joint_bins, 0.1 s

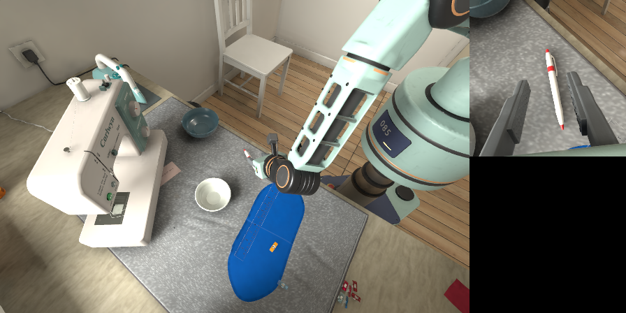R joints -6 66 17 92 100 -66 154, 615 16 82, 19 -72 -67, -97 -26 0, 40. Torso joints 206. Camera 755 386 658, -10 -55 -83, -99 14 3

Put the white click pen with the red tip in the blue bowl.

128 128 128 128 128 128 128 127 128
